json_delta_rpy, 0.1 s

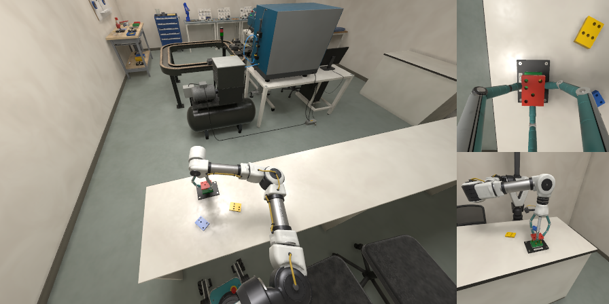R 627 -93 86, 0 -2 -100, -79 62 -1, 54, tips 0 -33 199, 30 17 199, -30 16 199. Camera 145 -38 944, 59 -26 -76, -41 -91 0

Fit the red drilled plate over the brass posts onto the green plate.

{"arm": {"position": {"x": -0.2, "y": 0.3, "z": -1.6}, "grip": 0.23}}
